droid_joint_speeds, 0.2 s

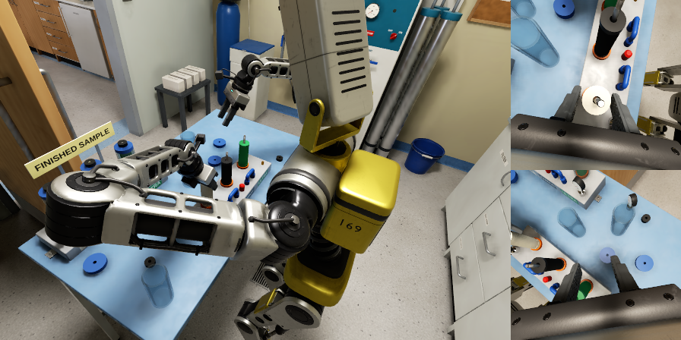R joints 105 66 -92 116 -80 69 0, 446 -204 224, 30 36 -88, 77 -64 0, 48. L joints 114 37 -119 123 -74 41 -15, 354 31 138, 1 -47 -88, -100 -2 0, 48. Torso joints 440. Base. Camera -17 498 717, 31 -69 -66, -88 -47 8

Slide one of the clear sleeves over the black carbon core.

[0.00, 0.00, 0.00, 0.00, 0.00, 0.00, 0.00, 0.56, 0.13, 0.06, 0.17, 0.01, 0.23, 0.20, -0.06, 0.57, 0.000, 0.000, 0.000, 0.00]
